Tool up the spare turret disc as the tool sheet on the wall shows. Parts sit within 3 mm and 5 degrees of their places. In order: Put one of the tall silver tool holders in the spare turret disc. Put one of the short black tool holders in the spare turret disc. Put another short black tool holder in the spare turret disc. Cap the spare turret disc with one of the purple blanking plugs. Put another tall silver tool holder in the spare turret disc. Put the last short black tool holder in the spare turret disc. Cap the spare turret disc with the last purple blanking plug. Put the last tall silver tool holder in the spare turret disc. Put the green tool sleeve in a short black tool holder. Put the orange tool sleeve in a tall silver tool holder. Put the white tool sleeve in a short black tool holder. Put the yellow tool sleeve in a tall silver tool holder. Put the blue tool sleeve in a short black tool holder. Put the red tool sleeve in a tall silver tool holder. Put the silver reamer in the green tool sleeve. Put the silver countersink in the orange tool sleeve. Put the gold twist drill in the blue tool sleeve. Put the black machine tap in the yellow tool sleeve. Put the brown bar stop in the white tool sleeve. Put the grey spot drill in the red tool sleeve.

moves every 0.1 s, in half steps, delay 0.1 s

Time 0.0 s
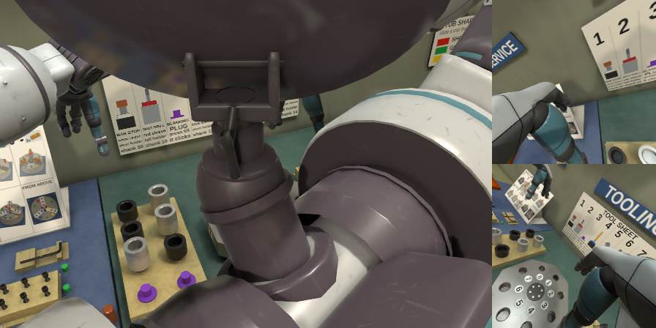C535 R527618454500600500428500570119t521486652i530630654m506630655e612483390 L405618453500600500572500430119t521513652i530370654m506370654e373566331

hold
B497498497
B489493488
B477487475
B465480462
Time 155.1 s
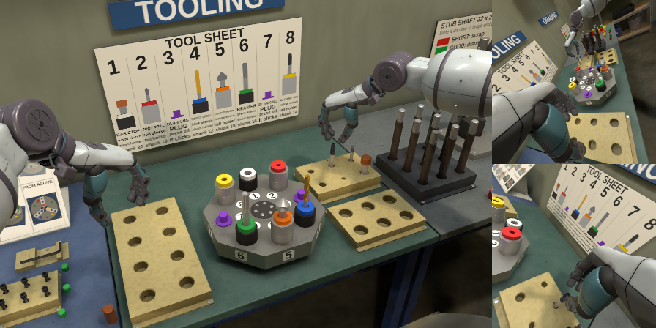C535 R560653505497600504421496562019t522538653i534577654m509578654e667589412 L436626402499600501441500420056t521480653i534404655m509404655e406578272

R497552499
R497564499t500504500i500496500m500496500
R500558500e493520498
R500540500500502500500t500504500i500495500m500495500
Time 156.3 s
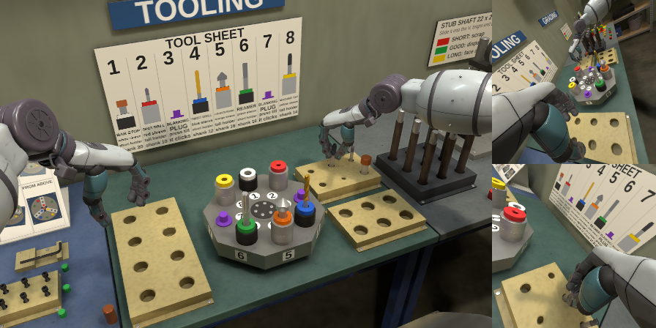C535 R559668505497600503422496562003t521546653i534569654m509570654e665595412 L436627402499600501441500420056t521480653i534404655m509404655e406578272

Rt501506499i499496499m500496499
Rt500505499m500497499
hold
R500498500t500506498i499495498
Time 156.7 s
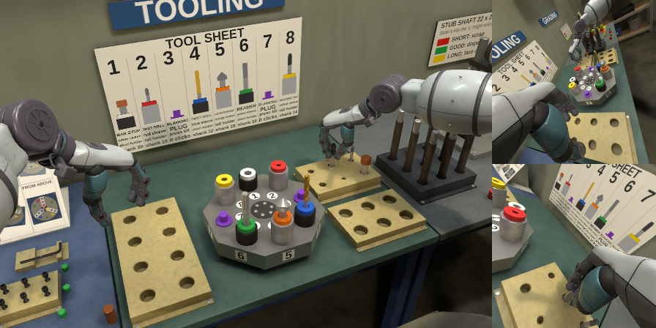C535 R559668505497600503422496562002t522546653i534569655m508569654e665595412 L436626402499600501441500420056t521480653i534404655m509404655e406578272

R500494500
R500490500
R500488500
R500488500
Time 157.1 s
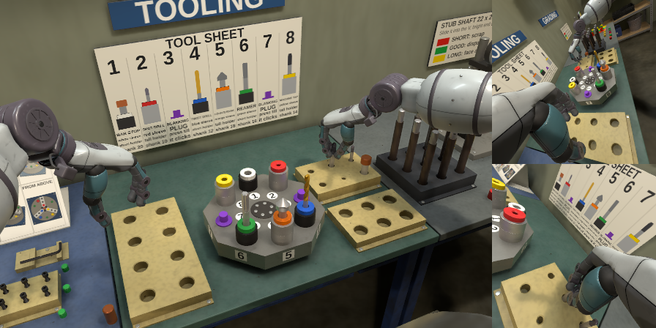C535 R559667505497600503422496562002t522546653i534568654m508569654e666595412 L436626402499600501441500420056t521480653i534404655m509404655e406578272

R500488500
R500486500t500508498i499496499m500496499
R500486500t500509497m500495498
R500486500t501510497i498494498
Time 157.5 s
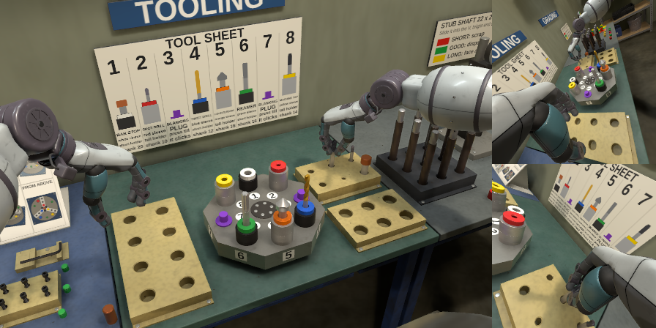C535 R559664505497600503422496562002t522547653i534568654m508569654e666594412 L436626402499600501441500420056t521480653i534404655m509404655e406578272

R500486500
R500482500
R500470500
R495454498e503476503
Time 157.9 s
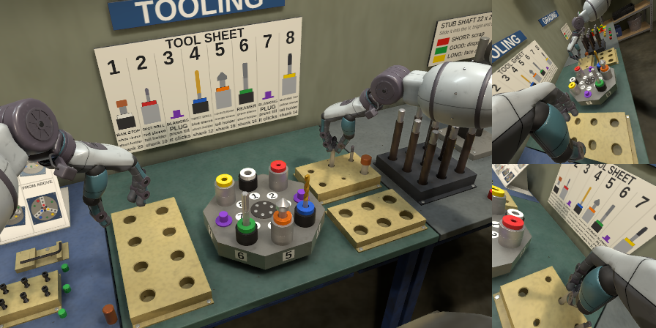C535 R559661505497600503422496562001t522547653i534568654m509569654e666592412 L436627402499600501441500420056t521480653i534404655m509404655e406578272

R489430493e502466506
R476414486e498462507
R454410474e489462510
R432422461e479466512
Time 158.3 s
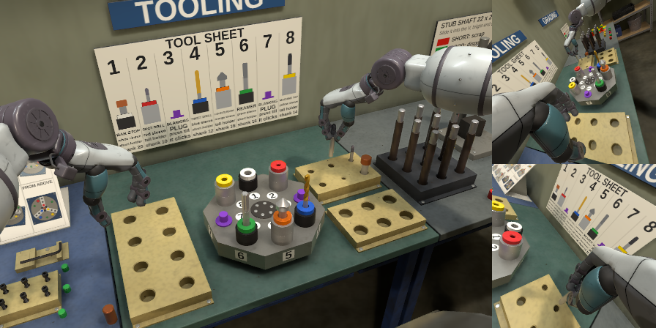C535 R556647503497600504422496562001t522547653i534568654m509569654e666585413 L436626402499600500441500420056t521480653i534404655m509404655e406578272

R416436452e469474514
R406450447498498501500e458476518
R405462443
R403466444
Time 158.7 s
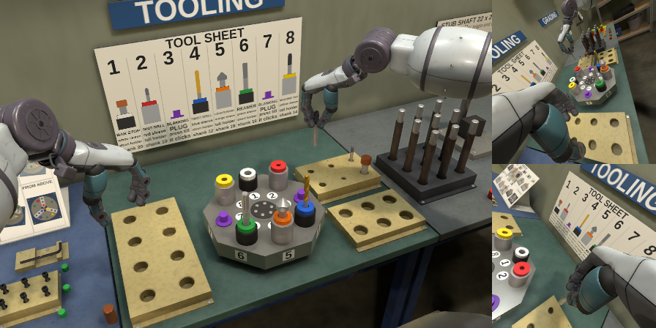C535 R539634493497600503422496562001t522547653i534568654m509569654e658580416 L436627402499600500441500420056t521480653i534404655m509404655e406578272

R403466444e446484516
R403464444e440482516
R404464442e438478516
R404468442e435482515
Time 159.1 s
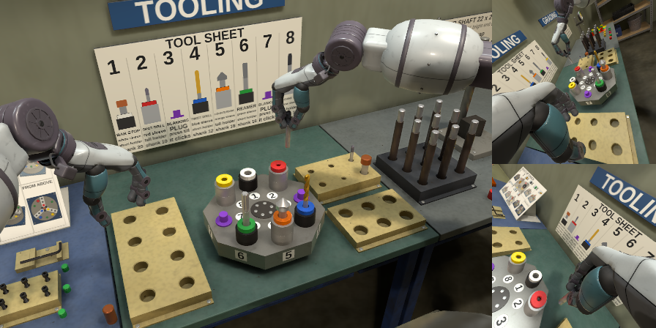C535 R519627481497600503422496562001t522547653i534568654m509569654e646577420 L436626402499600501441500420056t521480653i534404655m509404655e406578272

R403468444e430482513
R401466445e427480510
R402472442e422482507
R406490443e421492506
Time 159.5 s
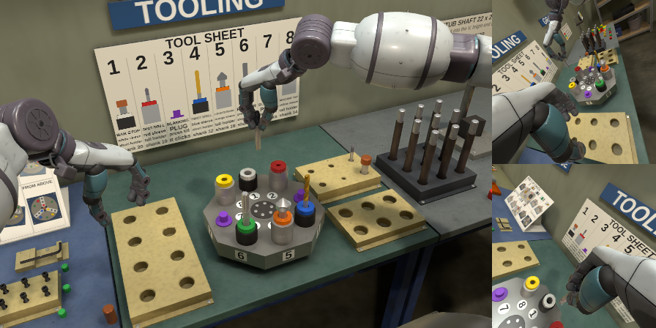C535 R499621469497600503422496562001t522547653i534568654m509569654e631573422 L436626402499600500441500420056t521480653i534404655m509404655e406578272

R413512449e429504503
R429538458e441516501
R457548475t500510497e468522499
R484544491
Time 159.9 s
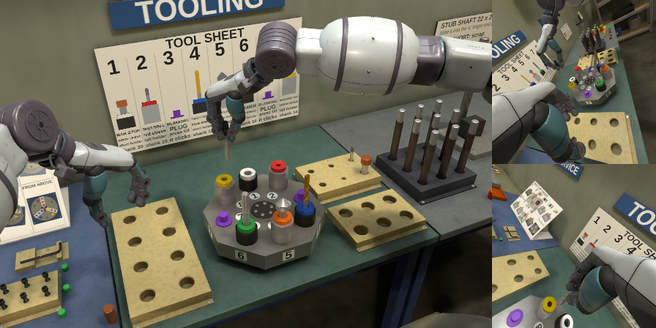C535 R482625459498600503422496562001t522547653i534568654m509569654e619575422 L436627402499600500441500420056t521480653i534404655m509404655e406578272

R499540498
R502528499
R502518499
R500512500
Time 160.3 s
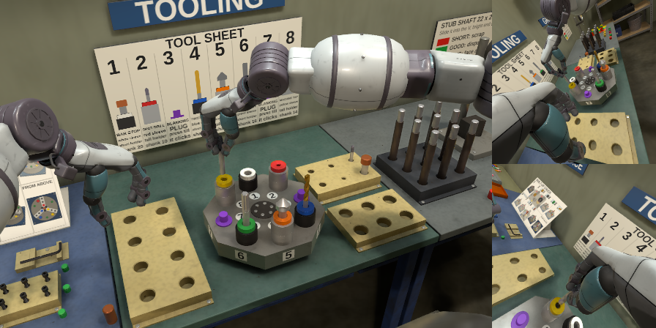C535 R482632458497600503422496562001t522547653i534568654m509569654e619579422 L436626402499600501441500420056t521480653i534404655m509404655e406578272

hold
hold
hold
hold
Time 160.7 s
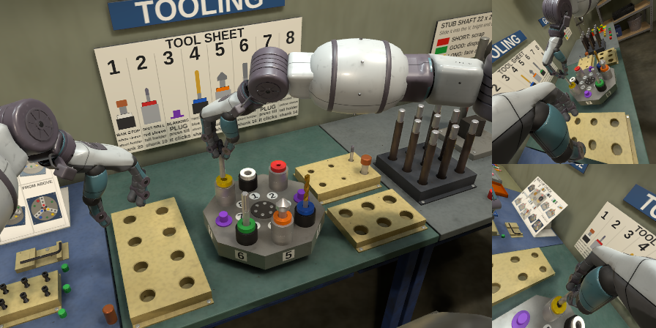C535 R482633458497600503422496562001t522547653i534568654m509569654e619579422 L436626402499600501441500420056t521480653i534404655m509404655e406578272

R502500499
R504502500
hold
R503502501
R502504499
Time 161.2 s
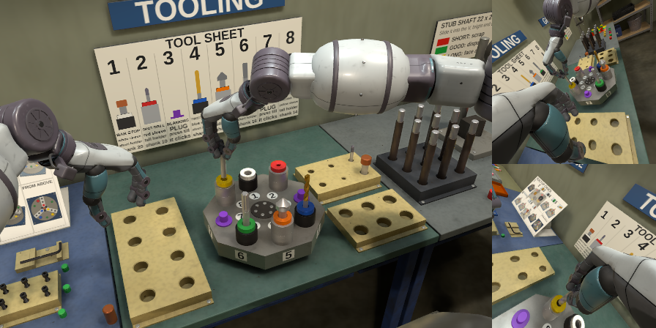C535 R482634459497600503422496562001t522547653i534568654m509569654e619580422 L436626402499600501441500420056t521480653i534404655m509404655e406578272

R502508499
R500508500
R500508500
R500506500
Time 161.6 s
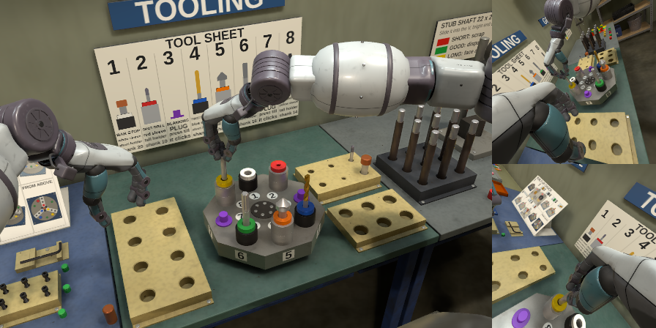C535 R482635459497600503422496562001t522547653i534568654m509569654e619581422 L436626402499600501441500420056t521480653i534404655m509404655e406578272

R500506500
Rt499509497m500494497
hold
hold
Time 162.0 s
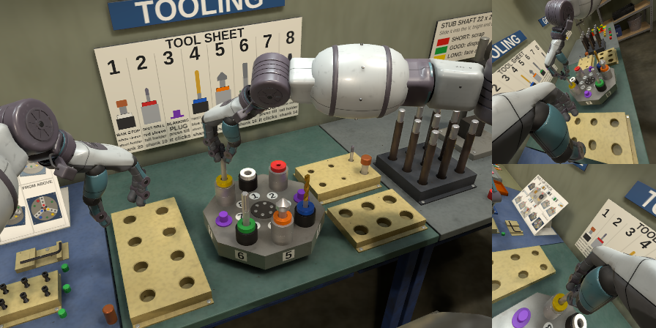C535 R482636459497600503422496562001t522547653i533568654m509569654e619581422 L436626402499600501441500420056t521480653i534404655m509404655e406578272

R500506500
R499514498
R499524498499500498500
R500526500e496504500
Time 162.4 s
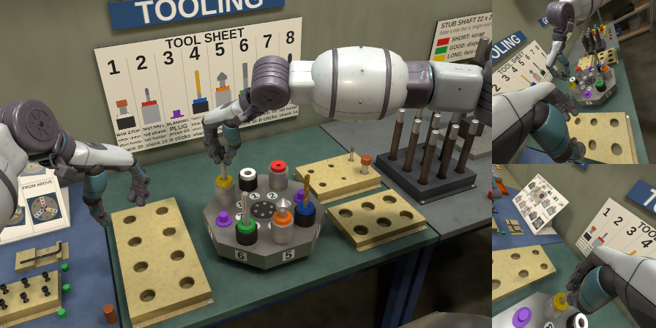C535 R482639458498600503421496562001t522547653i533568654m509569654e619583421 L436626402499600501441500420056t521480653i534404655m509404655e406578272

R500526500
R500524500
R499520498
R500514500t500507498i499496499m500496498
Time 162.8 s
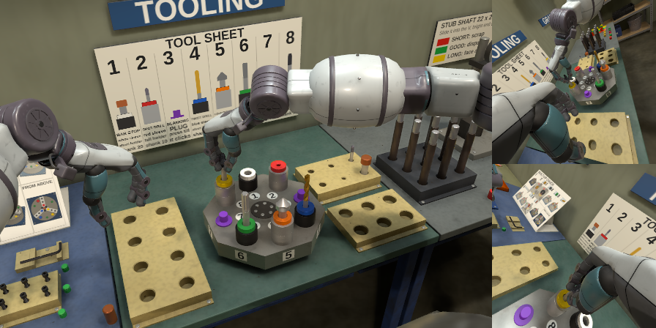C535 R482644458498600503421497562001t522547653i533568654m509569654e619584421 L436627402499600501441500420056t521480653i534404655m509404655e406578272

R500508500t500502499i500499499m500499499
R502506499t500499500i500501500m500501500
hold
Rt500499500i500501500m500501500
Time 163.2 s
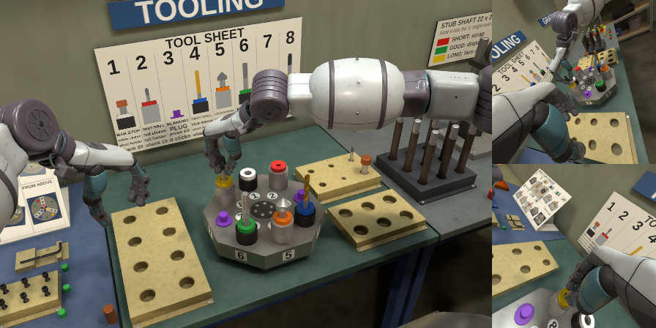C535 R482645458498600503421496562004t522545653i534570655m509570654e619585421 L436626402499600501441500420056t521480653i534404655m509404655e406578272

Rt500499500m500501500
Rt500497500i499503500m500504500
Rt500493500i500508500m500508500
R500498500t500498500i500504500m500504500
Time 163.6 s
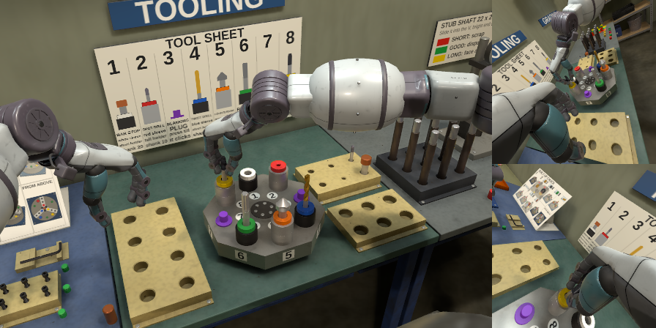C535 R482646458498600503421497562012t521542653i533573655m509574654e619585421 L436627402499600501441500420056t521480653i534404655m509404655e406578272

R500482500t500497500i500504500m500503500
R500460500t500495500i500504500m500504500
R500432500t500491500i500508500m500508500e501462504
R503414501i500507500e501450504
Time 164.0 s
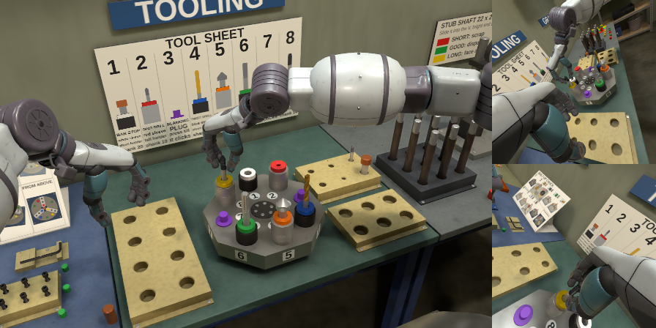C535 R482638458498600503421496562024t521535653i534580655m509580654e619582422 L436627402499600501441500420056t521480653i534404655m509404655e406578272

R525410510
R554424519
R583460529499500498500
R599494536e580494496
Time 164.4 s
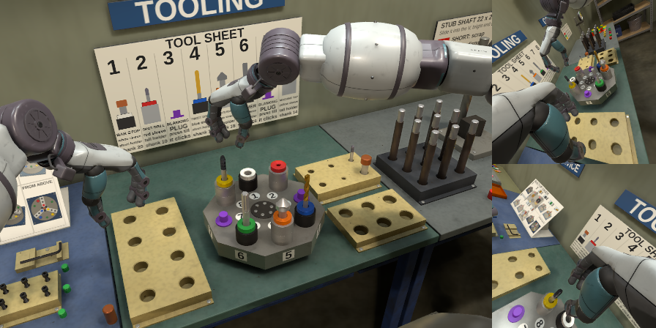C535 R492623462498600503421497562032t521532653i534584655m509584654e628574422 L436626402499600501441500420056t521480653i534404655m509404655e406578272

R602520539e585506492
R601528537e588512489
R600534535497500499500e580518485
R600536535e579516484
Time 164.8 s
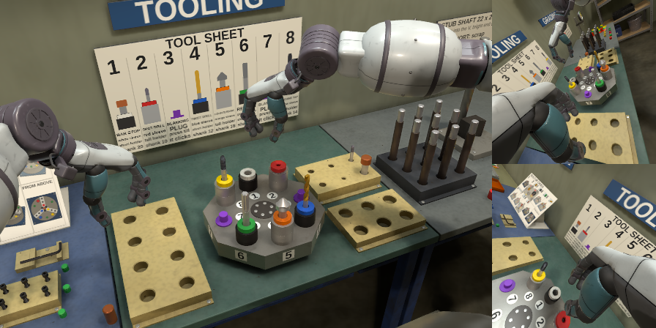C535 R513629470499600503421497562032t521531653i534584655m509584654e646577420 L436627402499600500441500420056t521480653i534404655m509404655e406578272

R599534536e574514481
R600540535499500496500e570514481
R599534536e566512478
R600538535e566514476
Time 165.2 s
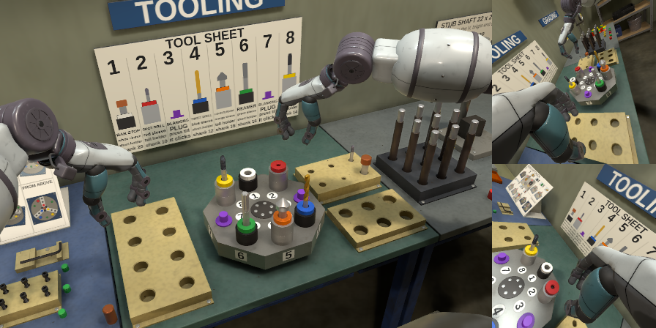C535 R533636477500600502421499562032t521531653i534584655m509584654e661579416 L436626402499600501441500420056t521480653i534404655m509404655e406578272

R600536535e565516474
R600536535497500499500e561514473
R600536535e553510476
R599534538499502498500e552508474
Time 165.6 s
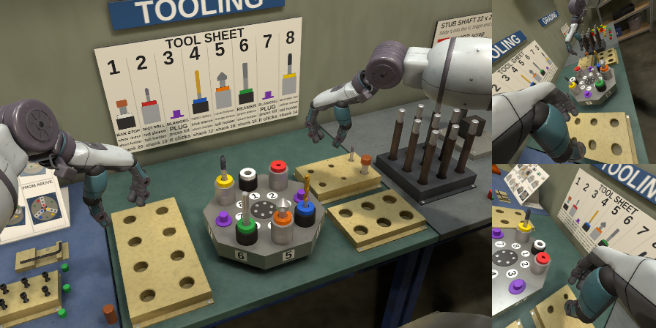C535 R554643485500600501421500562032t521531653i534584655m509584654e674582410 L436626402499600501441500420056t521480653i534404655m509404655e406578272

R599536536e550512473
R598536534499500498500e544510475
R596538535e539510477
R586544530e531514480
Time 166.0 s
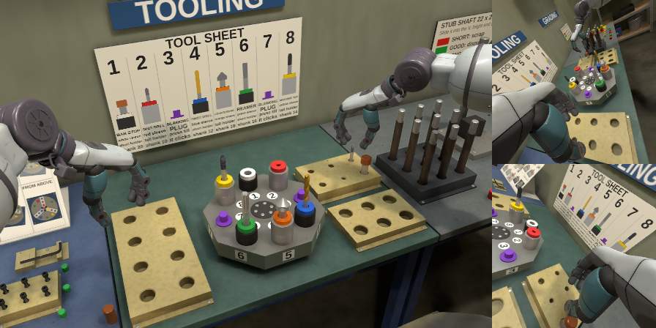C535 R574651492501600500421501562032t521531653i534584655m509584654e683584405 L436626402499600501441500420056t521480653i534404655m509404655e406578272

R559542521
R528534511
R505524502
hold
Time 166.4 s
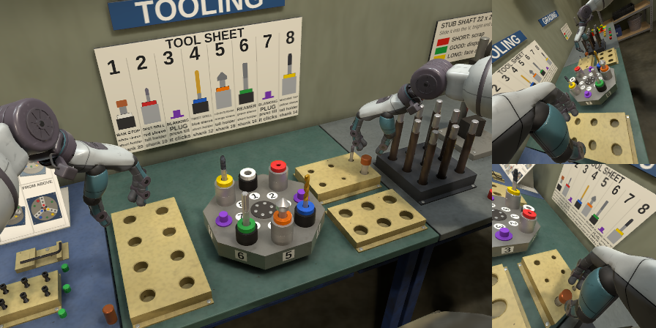C535 R582658495501600500421501562032t521531653i534584655m509584654e686587403 L436626402499600501441500420056t521480653i534404655m509404655e406578272

hold
hold
R497518499
R496536500t500501500i500499500m500499500
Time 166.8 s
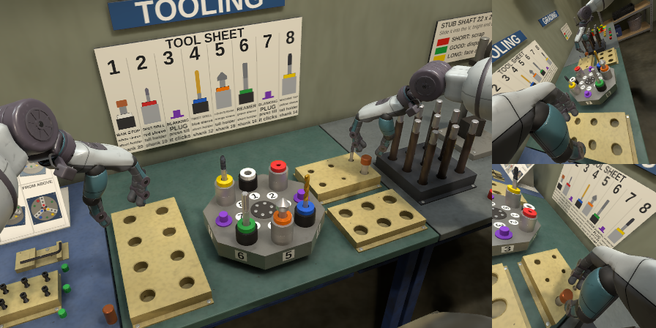C535 R582659495501600500421501562032t521531653i534584655m509584654e685588403 L436626402499600501441500420056t521480653i534404655m509404655e406578272

R497542499t500504500i500495500m500496500
R501532502
R503516501t500504500i500495500m500496500
Rt500503500i500495500m500502500
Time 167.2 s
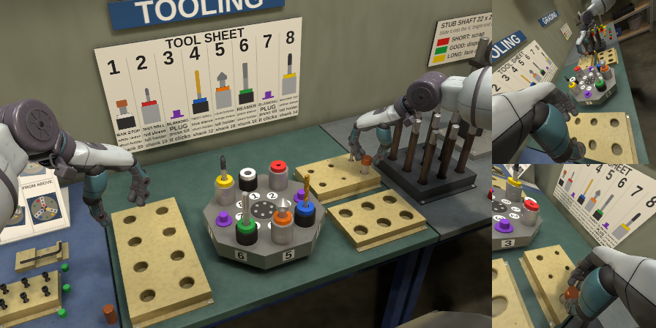C535 R582666495501600500421501562025t521535653i534580655m509580654e684590403 L436627402499600500441500420056t521480653i534404655m509404655e406578272

R500500500t500499500i500499500m500501500
Rt501509498i499496499m500496499
Rt502517495i498492497m500491497
Rt501511497i499495498m500495498
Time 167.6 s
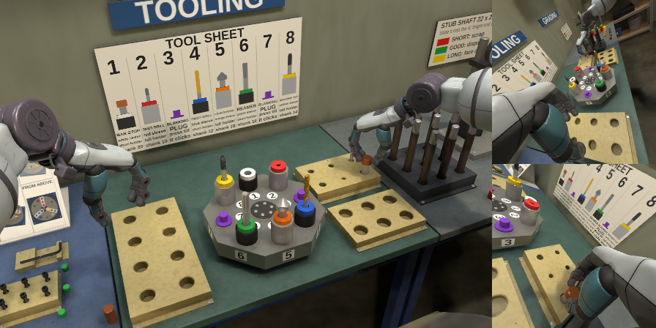C535 R582666495501600500421501562022t522537652i533579655m509579654e684591403 L436626402499600501441500420056t521480653i534404655m509404655e406578272

Rt501512497i499493498m500495498
Rt501514496i499491497m500493498
Rt501516495
R500494500t502517495i499490497m499491497
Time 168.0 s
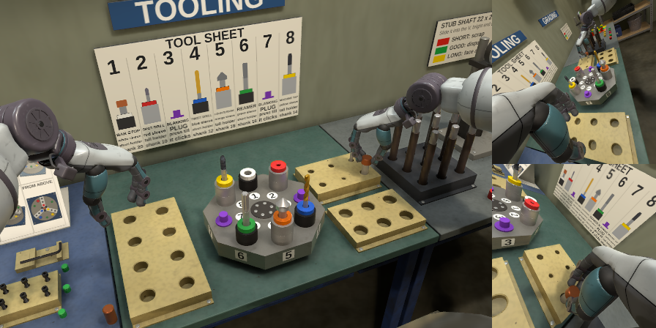C535 R582666495501600500421501562021t521538652i534578654m509579654e684591403 L436626402499600501441500420056t521480653i534404655m509404655e406578272

R500490500
R500482500t502518495i498489497
R499476498t502521494i498488497m500490497
R499468498t502523493i498487496m500489496e501480504
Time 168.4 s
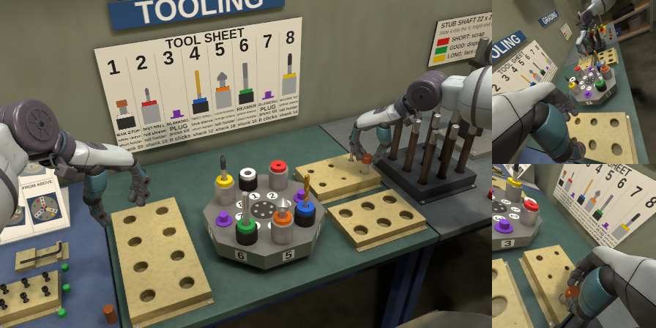C535 R582664495501600500421501562020t522538652i534578655m508578654e685590403 L436626402499600500441500420056t521480653i534404655m509404655e406578272

R500462500t503524492i498486495
R498446501
R492432496497500499500
R474412493
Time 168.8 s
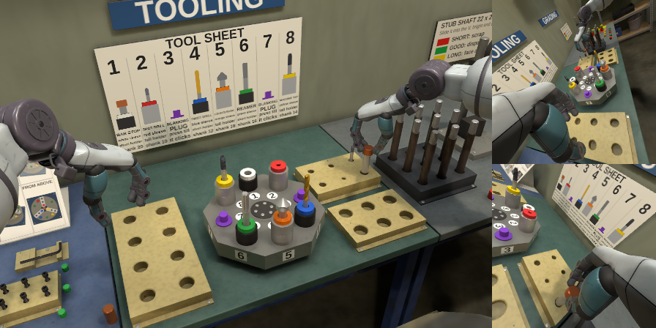C535 R581654495502600500422501562020t522538652i534578654m509578654e686585404 L436626402499600500441500420056t521480653i534404655m509404655e406578272

R451406488
R425416481e466468523
R406434477500500500500e455470527
R392452474e443478532
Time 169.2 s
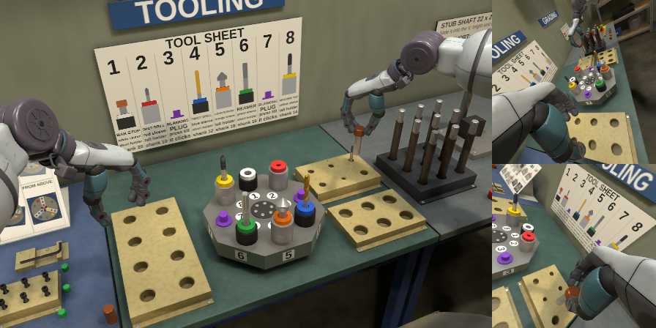C535 R567637492502600500421502562020t522538652i534578654m509578654e679579408 L436626402499600500441500420056t521480653i534404655m509404655e406578272

R390464472e437486532
R389472471e433490531
R387470471e428486531
R387474471e422488531
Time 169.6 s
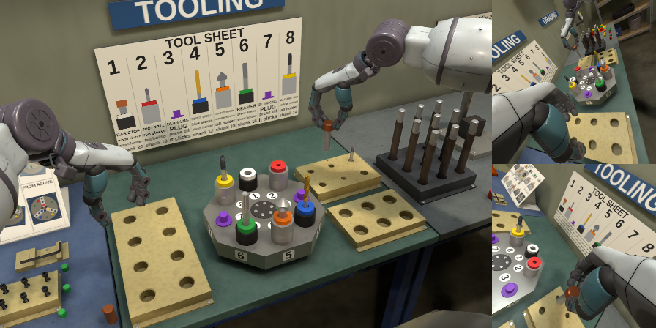C535 R545631486502600500422502562020t522538652i534578654m509578654e665577414 L436627402499600500441500420056t521480653i534404655m509404655e406578272

R387472471e420486527
R387468471e417486524
R387470471e414484521
R387478471e411488518
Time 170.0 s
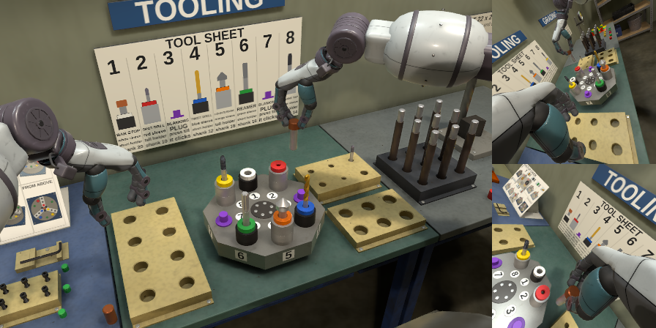C535 R521625480502600500422502562020t522538652i534578654m509578654e648574419 L436626402499600500441500420056t521480653i534404655m509404655e406578272

R387484471e409490514
R396506472e417502511
R410532476e428512507
R441550485e452522503
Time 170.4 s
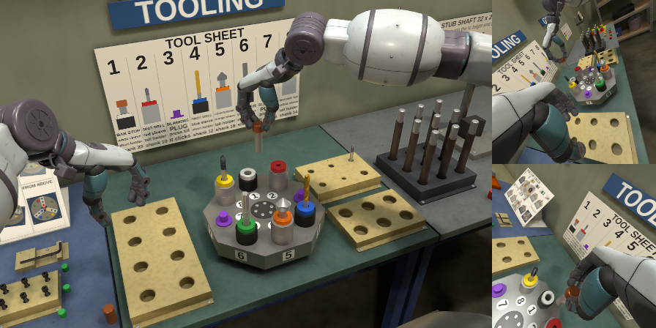C535 R500627474502600499422502562020t522538652i534578654m509578654e630574422 L436627402499600500441500420056t521480653i534404655m509404655e406579272

R470546494501500502500e478522499
R495542498e497522499
R502532499e504516499
R502520499
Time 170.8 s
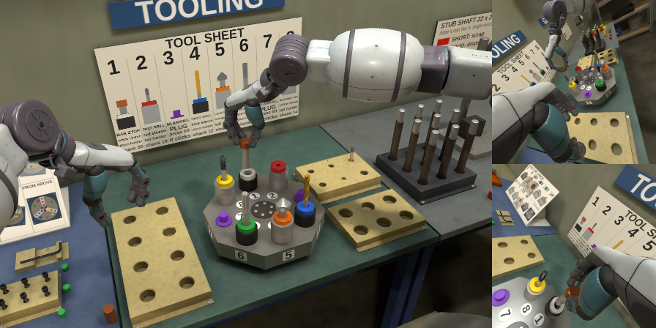C535 R496636473502600500422502562020t522538652i534578654m509578654e626578422 L436626402499600500441500420056t521480653i534404655m509404655e406578272

R500514500
R500506500
hold
hold
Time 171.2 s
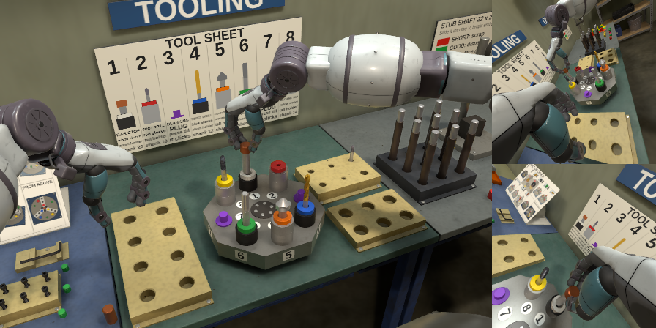C535 R496638473502600500422502562020t522538652i534578654m509578654e626579422 L436627402499600501441500420056t521480653i534404655m509404655e406578272

hold
hold
R503500501
hold
R503500503
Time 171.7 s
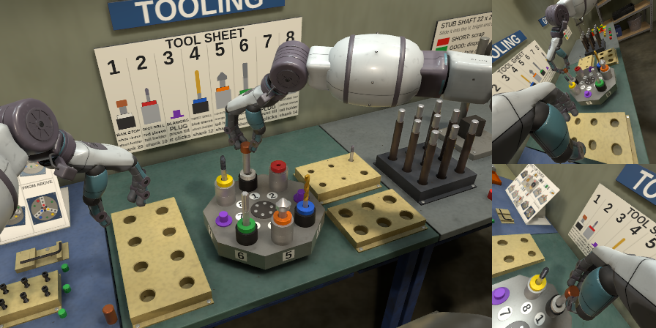C535 R496638473502600500422501562020t522538652i534578654m509578654e627579422 L436627402499600501441500420056t521480653i534404655m509404655e406578272

R503500503
R503504503
R502506499
R502506499
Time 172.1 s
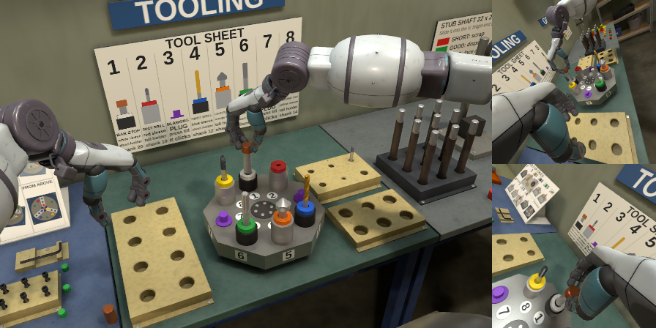C535 R497639474502600500422501562020t522538652i534578654m509578654e627580422 L436626402499600501441500420056t521480653i534404655m509404655e406578272

R500506500
R500506500
R499504498i497486495m499488495
hold
